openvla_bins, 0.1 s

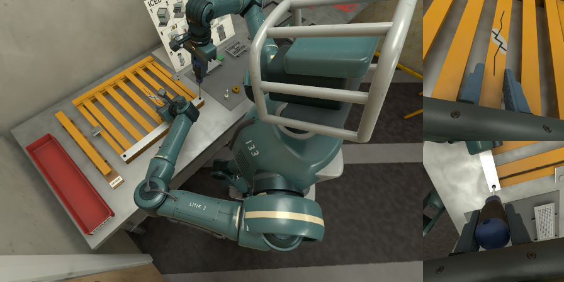R -43 -251 753, -5 47 88, -69 -65 31, 33. L -204 -146 872, -60 -24 76, 70 -62 36, 27. Base. Camera 743, 4 -47 -88

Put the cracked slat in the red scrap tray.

128 128 128 128 128 128 0 124 124 130 128 128 128 1 128 128 128
